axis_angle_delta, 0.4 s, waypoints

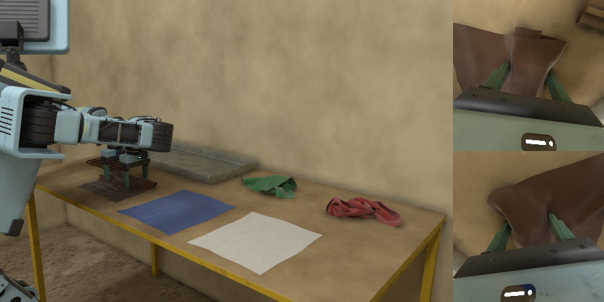R 498 -65 816, 0 0 -100, -100 0 0, 78. L 495 55 816, 0 0 -100, 100 1 0, 78. Base. Camera -471 -1357 1366, 73 63 -26, 65 -76 1

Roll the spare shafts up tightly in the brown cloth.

right position: -0.1 0.0 0.0; rotation: 0.51 -0.83 0.24 0.1; gripper: 7.2
left position: -0.1 0.0 -0.1; gripper: 7.2
